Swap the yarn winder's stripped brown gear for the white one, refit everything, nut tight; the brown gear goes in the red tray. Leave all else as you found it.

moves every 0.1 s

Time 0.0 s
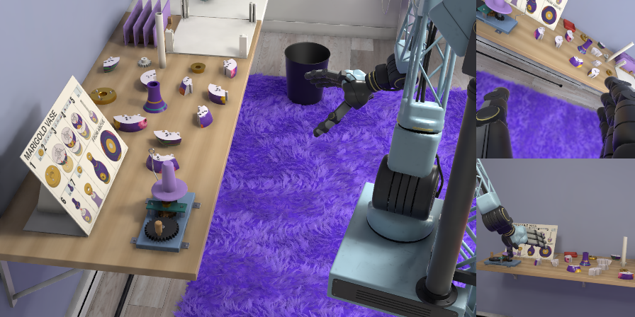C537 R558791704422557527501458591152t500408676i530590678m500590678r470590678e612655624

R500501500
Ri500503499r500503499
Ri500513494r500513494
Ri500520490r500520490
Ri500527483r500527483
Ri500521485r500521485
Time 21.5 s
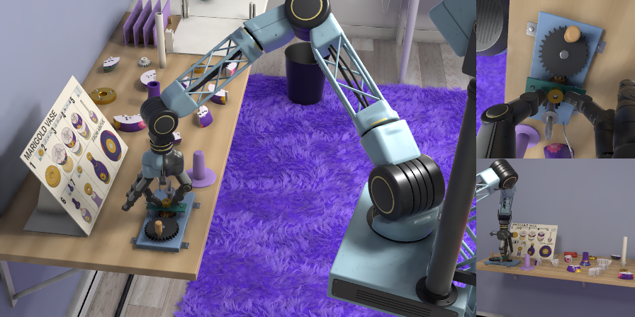C537 R446827638500600500400500505031t500472675i530609669m500526678r470603673e542702668

R500501500500549500500i500508494r500507495
R500500500501548500500t500500501i500515487r500521484e496481481
R500500500501541500500t500504501m500496501
R500501499500531500500t500507500
R501501500500518500500t500505500m500496500
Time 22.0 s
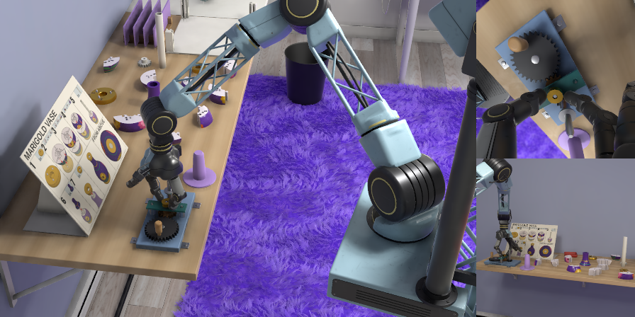C537 R446827637500600500431500572027t500474676i530618662m500524678r470623659e539694660

Rt500502500m500494500
Rt500504499i500505495m500493498r500499500
R500501500500497500500t500508497i500502499m500487495r500496504
R500501500500482500500t500513495i500497502m500482492r500493506e505506509
R500501500500465500500i500494504r500492506
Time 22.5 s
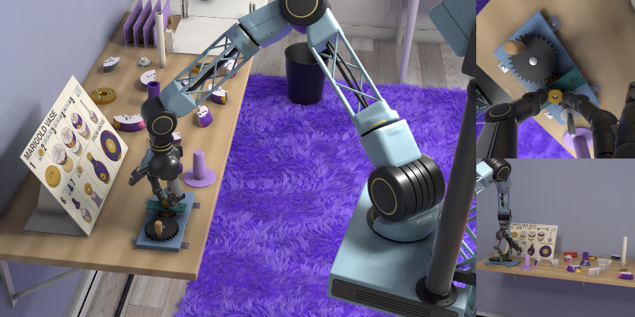C537 R446827638500600500433500574022t500476676i530619662m500521678r470622659e540694660

R500501500499454500500t500513496i500492506m500481493r500492506e509516520
R500500500499452500500i500492505m500482493r500492506
R500501500500452500500i500492505r500492505e508518519
R500501500500453500500i500492505r500492505
R500501500500454500500i500492505r500492505e507517517
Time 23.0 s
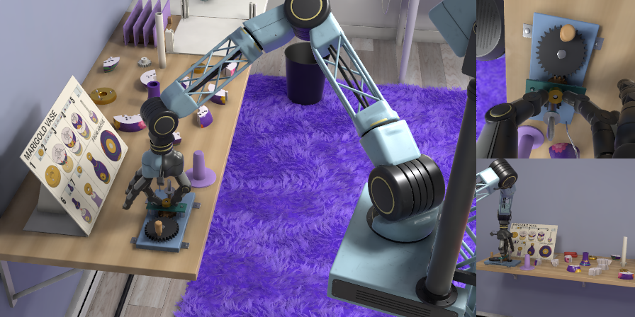C537 R446827638500600500400500496021t500477676i530606671m500521678r470607670e543703669

R500501500500457500500i500492504r500492505
R500500500500464500500t500508497i500497501m500488496r500496502e505513512
R500500500500478500500t500502499i500503498m500497499r500503498
R500501500500490500500t500499500i500506497m500501500r500506496
R499501500500500500500r500505497
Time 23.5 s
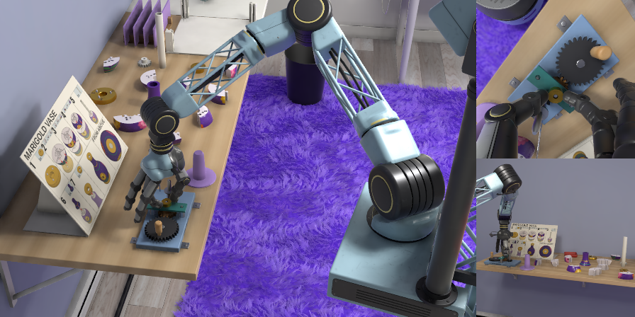C537 R446827638500600500415500447024t500476676i530603672m500522678r470605671e545709675

R499501500500509500500t500499500
R500501500500526500500t500499500m500500499e499489492
R500501499500540500500t500496500m500503500
R500501500500546500500t500495500m500504500e497480484
R500500500500547500500t500497500i500503498m500504500r500502499
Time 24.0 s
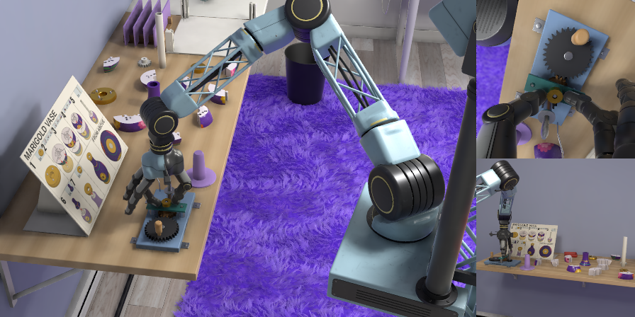C537 R446827638500600500400500492030t500472676i530605672m500525678r470607670e543704670

R501501500500548500500i500511493r500510494e497480482
R500501500500549500500i500515490r500513491
R500501500500547500500t500502500i500516488m500498500r500514489e496481482
R500500500500539500500t500505500m500496500r500508493
R501501500500529500500t500505500m500496500
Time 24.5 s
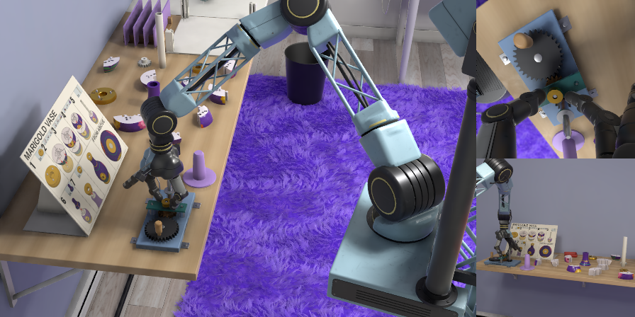C537 R446827638500600500425500567030t500472676i530623659m500525678r470623659e540695661

R501501500500516500500t500505500m500496500e501493494
Rt500501500m500496500
Rt500501500m500499500
Rt500506498i500499501m500492497r500498502
Rt500511496i500495505m500485494r500494505
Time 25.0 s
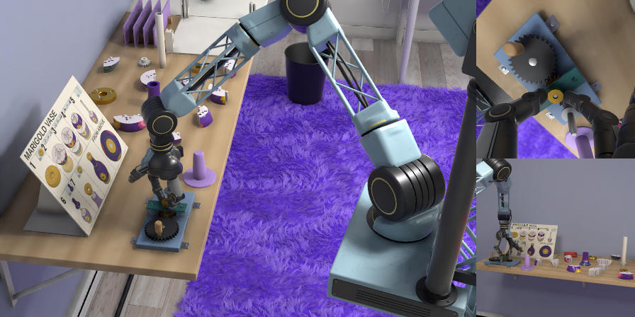C537 R446827638500600500436500577025t500475676i530624657m500523678r470624657e540694660

R500501500500488500500t500513495i500491508m500481493r500493506
R500501500500469500500i500492507r500492506e506509512
R500501500500456500500t500512496i500492506r500492506
R500500500500452500500i500492506r500492506e508517520
R499500500500452500500r500492505
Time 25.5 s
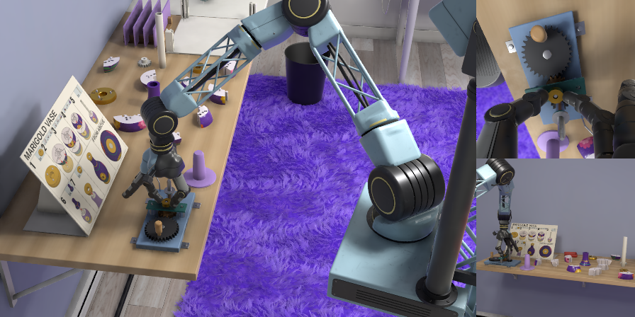C537 R446827637500600500406500534022t500476675i530610669m500522677r470613667e541699665

R500500500500452500500i500498501r500492505e508518518
R500500500500453500500r500492505
R499501500500456500500r500492505e506517515
R499500500500462500500t500510497i500498501m500485495r500495503
R500501500500474500500t500504499i500499501m500494498r500501499
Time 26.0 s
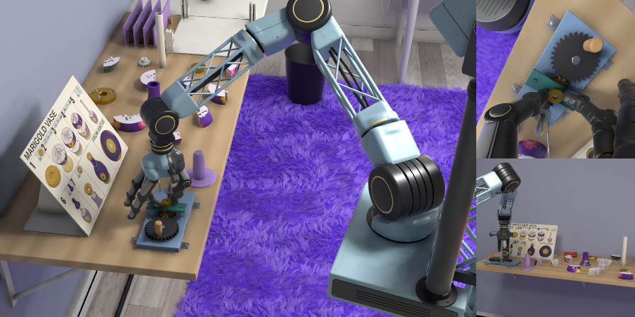C537 R446827638500600500409500458022t500476676i530607670m500521678r470601674e544708674

R500501500500486500500t500499500i500501500m500501500r500505497
R500501500500497500500
R500501500500505500500t500499500
R500501499500521500500m500501500e499492495
R500501499500536500500t500497500m500502500
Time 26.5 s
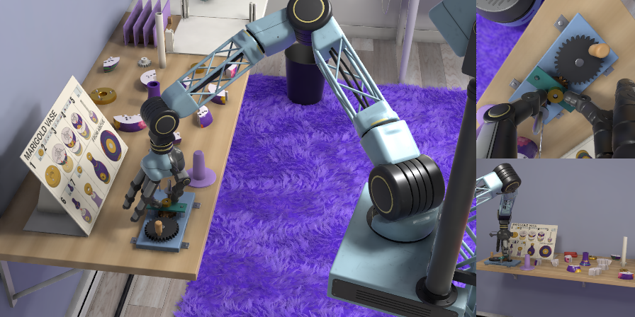C537 R446827637500600500410500457026t500474676i530607671m500523678r470605671e544708674

R500501500500546500500t500496500m500503500e497481485
R500500500500548500500t500497500i500505497r500505497
R500501500500548500500i500505496m500502500r500512492e497481483
R500500500500548500500i500511491r500513491
R501501500500548500500t500501500i500515488m500499500r500514489e496481482
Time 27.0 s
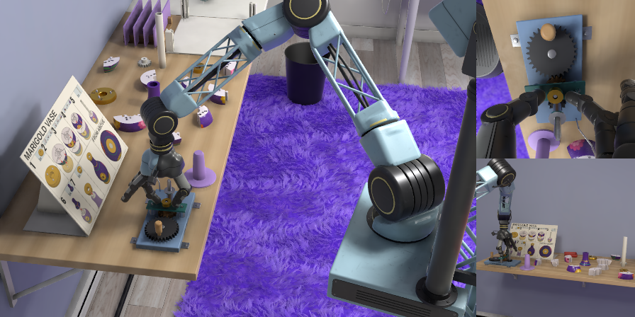C537 R446827638500600500407500537033t500471676i530612667m500527678r470616665e541699665

R500500500500542500500t500505500m500495500
R500501500500533500500
R500501500500519500500t500505500m500495500
Rt500502500m500495500
R501501501500501500500t500504498m500495498r500500499
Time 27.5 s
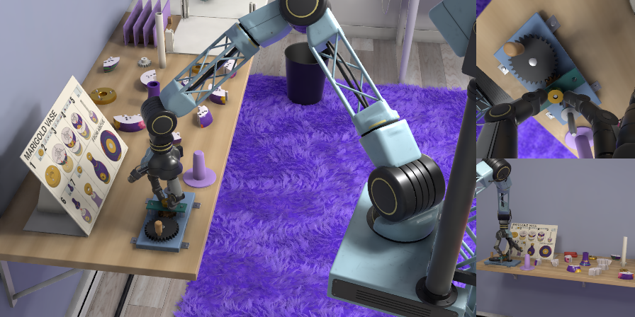C537 R446827637500600500435500576025t500475676i530625657m500523678r470624658e539694659

R500501500500499500500t500508497i500496503m500488495r500497502
R500501500500484500500t500513495i500492507m500482492r500493506e505505508
R500501500500466500500i500493506m500482493r500493505
R500501500500455500500i500492506r500494504e509516520
R500500500500452500500i500491506r500495503
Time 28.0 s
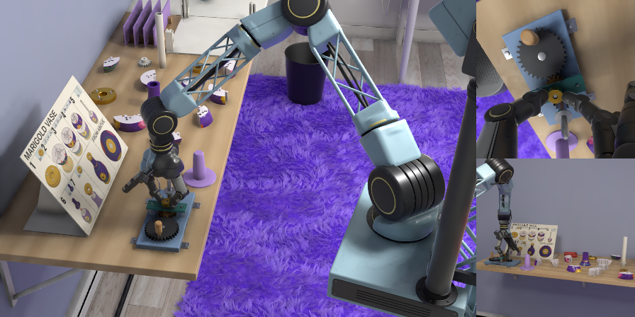C537 R446827637500600500412500547021t500476675i530616664m500521677r470610669e541698664

R500501500499452500500i500492505r500499501e509518520
R500501500500452500500i500492505
R500501500500454500500i500492505r500503498e507518517
R500501500500457500500i500492505
R500500501500464500500t500508498i500496502m500488496
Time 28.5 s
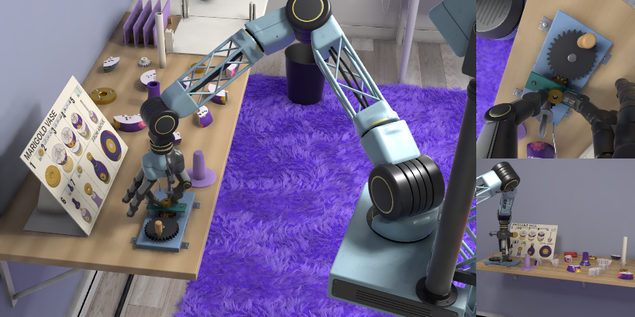C537 R446827637500600500406500467021t500476675i530603673m500520677r470607671e544707673

R500500500500476500500t500502499i500502499m500496499r500501499e503508507
R500501500500489500500t500499500i500505497m500500499r500501499
R500501500500499500500i500505497m500500499
R500501500500507500500t500499500m500501500
R500501499500523500500t500499500
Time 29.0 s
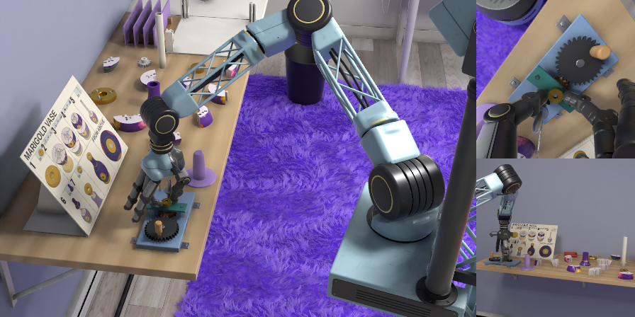C537 R446827638500600500413500450024t500475675i530606671m500523677r470602674e545709675

R500501500500539500500t500496500m500503500r500505497e497483487
R500500500500547500500
R500501500500548500500t500497500e497480484
R500501500500548500500t500499500i500506496m500502500r500508494
R500501499500548500500i500511492r500507495e496481482
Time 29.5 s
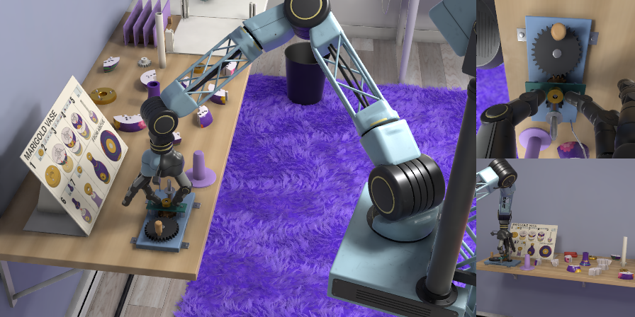C537 R446827637500600500403500524031t500471675i530608669m500526677r470607671e542701667

R500500500500547500500t500501501i500517487m500500501r500517486
R501501500500540500500t500504501m500497501e497484484
R500501500500531500500i500507494m500496500
R501501500500517500500t500506500m500495500
Rt500506500m500495500r500507494
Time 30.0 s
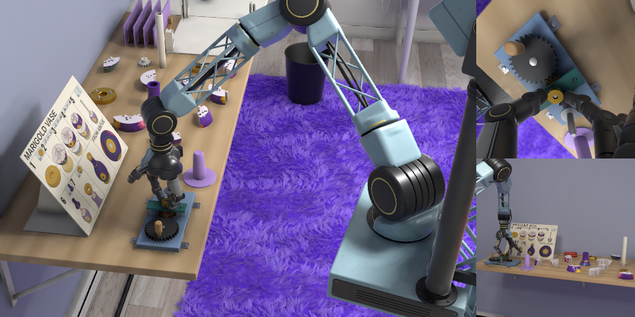C537 R446827637500600500435500576025t500475676i530624657m500523678r470618662e540694660

Rt500502499m500499500
Rt500505498i500498502m500493497r500504496
Rt500510496i500494506m500486494r500498502
R500501500500490500500t500513495i500493506m500481493r500493506
R500501500500472500500i500492506m500482493r500492506e506510513
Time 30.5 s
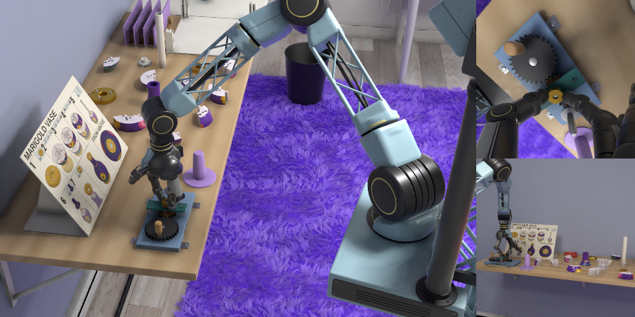C537 R446827637500600500432500573021t500477676i530620661m500521677r470619662e540694660

R500500500500457500500t500513495i500492506r500491506
R500500500500452500500i500492506r500493505e508517520
R500500500500452500500i500492505r500492505
R500500500500452500500i500492505r500492505e507518518
R499500500500453500500i500492505
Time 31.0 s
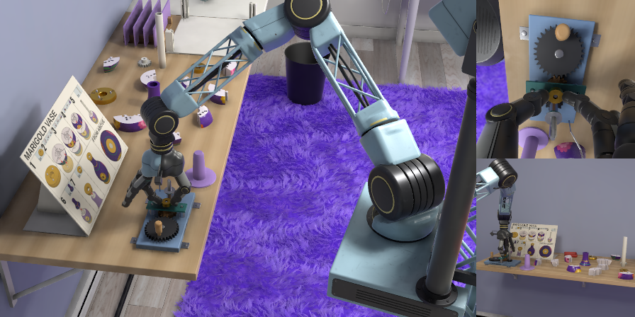C537 R446827637500600500400500503020t500477676i530607670m500521677r470606671e543703669

R499500500500456500500i500492505r500495503e506518515
R499500500500461500500t500511497i500494503m500485495
R499501500500472500500t500505499i500500499m500494498r500499500
R499500500500485500500t500499500i500505497m500501500r500503498
R499500500500496500500r500503498
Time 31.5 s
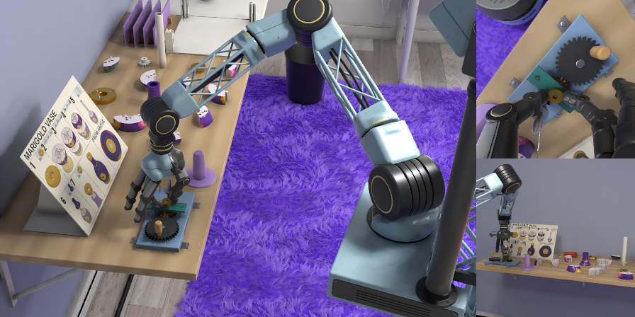C537 R446827637500600500415500447022t500476676i530602673m500522678r470602673e545710675

R500501500500504500500
R500501500500519500500t500500499m500501500e499492495
R500501499500535500500t500498500m500502500
R500501500500545500500t500496500m500504500e496482486
R500501500500548500500t500496500
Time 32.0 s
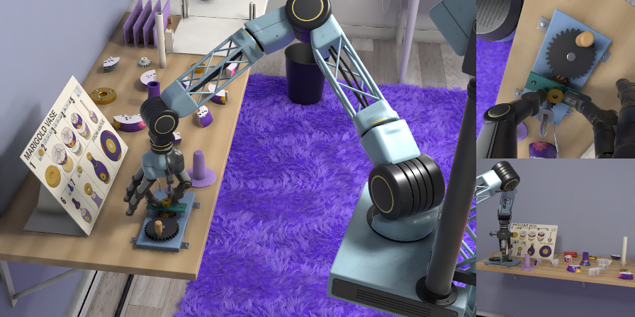C537 R446827638500600500401500485028t500473676i530605671m500524678r470604672e543705671

R501501500500548500500t500496500m500502500e497481483
R500501500500548500500t500498500i500507496r500507496
R501501499500549500500t500501500i500520486r500521485e496480481
R500500500500543500500t500505500m500496500
R501500500500534500500
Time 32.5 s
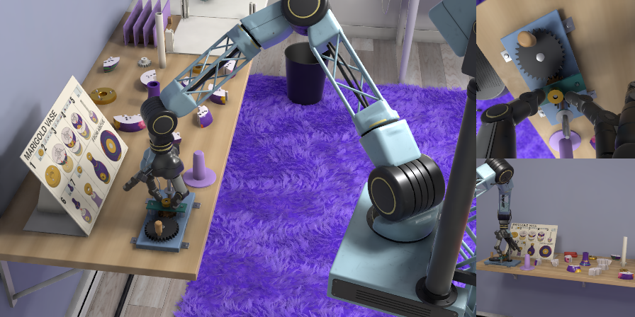C537 R446827638500600500423500563031t500472676i530621660m500526678r470621660e540696662

R500501500500520500500t500505500m500496500
Rt500505500m500496500
R500501500500501500500t500501500m500499500
Rt500505498i500500499m500492497r500498501
R500501500500486500500t500510496i500496503m500485494r500494505e505505508
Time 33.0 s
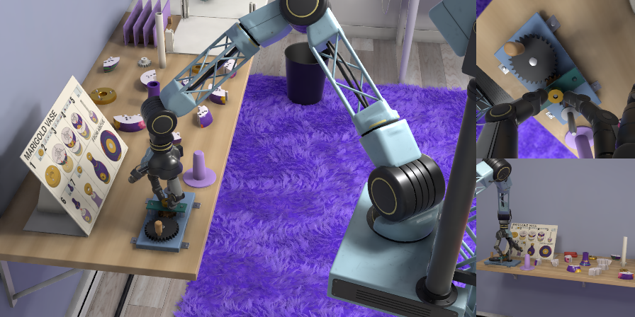C537 R446826637500600500435500576024t500475676i530622659m500522678r470624658e540694659

R500502500500468500500t500512495i500492506m500481493r500493506
R500501501500455500500i500493505r500492506e509516520
R500500500500452500500t500512496i500496503r500492506
R500501500499452500500i500499501r500492506e508518519
R500501500499453500500r500492505
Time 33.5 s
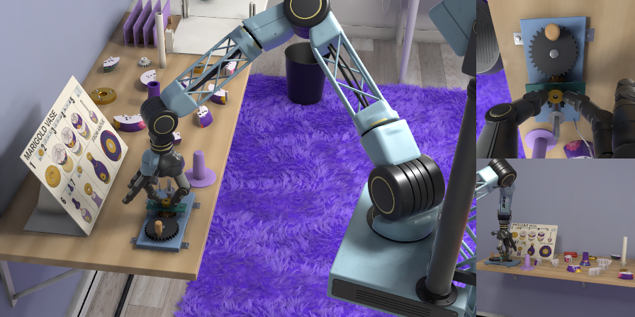C537 R446827637500600500401500516021t500477675i530608671m500521677r470612667e542702668

R500501500500453500500i500501499r500492505e507518517
R499501500500456500500r500492505
R499501500500462500500t500509497m500486495r500495503e504515512
R499500500500475500500t500503499m500495499r500501499
R500501500500488500500t500499500i500500501m500501500r500505497
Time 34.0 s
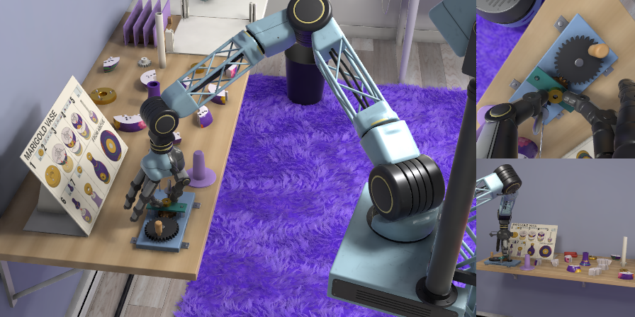C537 R446827637500600500414500449022t500476676i530608670m500521678r470603673e545710675

R500501500500498500500r500505497
R500501500500507500500m500501500
R500501500500523500500t500499500e499490493
R500501500500538500500t500497500i500501499m500503500
R500501500500546500500t500496500e496481485
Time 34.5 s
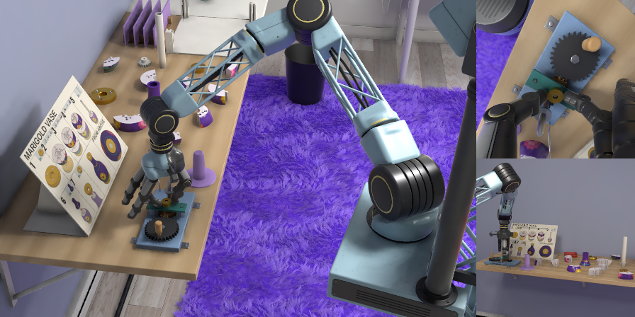C537 R446827638500600500404500473026t500474676i530606672m500523678r470608670e544707673

R500500500500547500500i500506496r500503498
R500501500500547500500i500506496m500502500r500510493e496480483
R500501500500547500500i500513491r500513491e496480482
R501501500500547500500t500501500i500516487m500499500r500513489e496481482
R501501500500541500500t500505500m500496500r500508493
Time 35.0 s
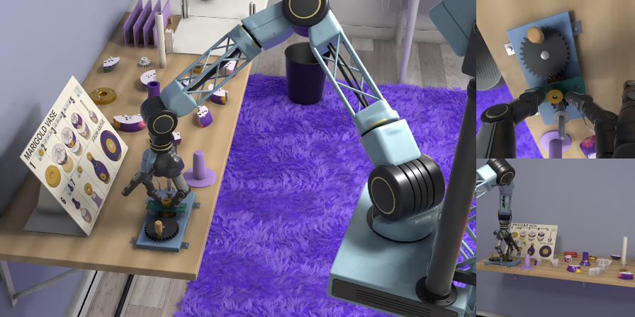C537 R446827638500600500415500553032t500471676i530617664m500526678r470620661e541698664

R500500500501532500500e498487486
R500501500500519500500t500505500m500496500
R500501500t500501500m500495500
R500501500500501500500t500502499m500498499
Rt500506498i500496503m500491497r500497503
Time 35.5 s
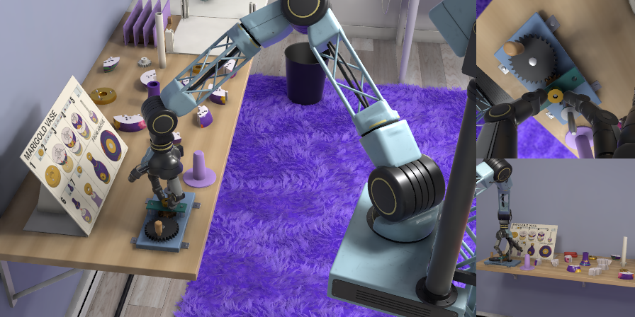C537 R446827638500600500436500577025t500474676i530624657m500523678r470624657e540695660

Rt500511496i500493506m500484494r500493506
R500501500500493500500t500513496i500492506m500482493r500493506
R500501500500475500500t500513496i500492506m500482493r500492506
R500500500500459500500i500492506m500482493r500492506e507512516
R500500500500452500500i500492505r500492506
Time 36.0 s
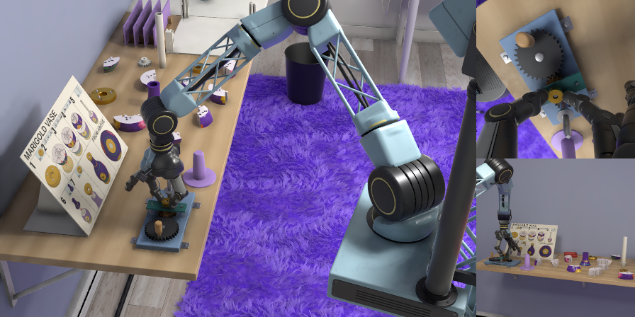C537 R446827638500600500416500554022t500476676i530613666m500521678r470614665e541697663

R500501500499452500500i500492505r500492505e508518520
R500501500500453500500i500492505r500492505
R500501500500453500500i500492505r500492505e507519518
R499500500500455500500i500492505r500492504
R499500500499459500500t500512496i500493504r500495503
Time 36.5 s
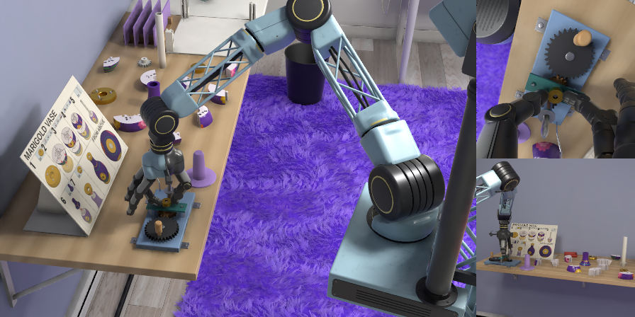C537 R446827637500600501402500481022t500476676i530602673m500521678r470603673e544707673

R500501500500470500500t500506498i500499500m500492497r500501500e504511509
R500501500500483500500t500500499i500505497m500500501r500505498
Rt500499500m500501500
R500500500500502500500
R500501500500516500500t500499500m500500499
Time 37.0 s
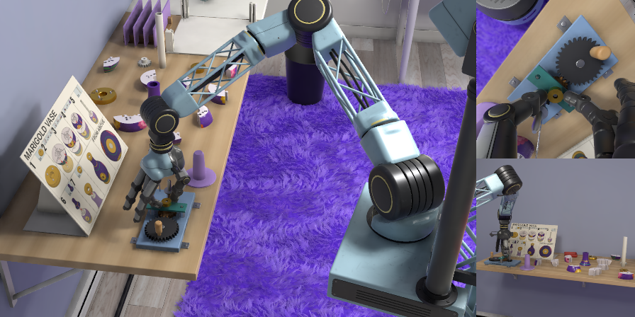C537 R446826638500600500414500448026t500474676i530603672m500523678r470605672e545710675

R500501500500532500500t500499500m500501500e497485489
R500501499500543500500t500496500m500503500
R500501499500547500500t500497500e496480484
R500501500500548500500i500509495r500507495
R500501500500548500500i500514491m500502500r500509494e496481483
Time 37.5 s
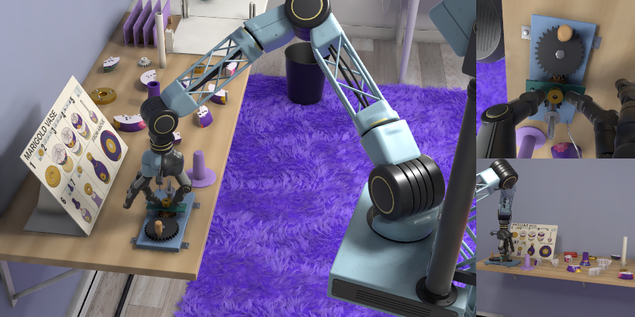C537 R446827637500600500400500507032t500471676i530604672m500526678r470605672e543702668

R500501500500547500500i500515489r500510493
R501500500500543500500t500503500i500513489m500497500r500514488e497482483
R501500500500536500500t500505500m500495500
R500501500500525500500t500505500
R500501500500512500500t500505500i500502499m500495500
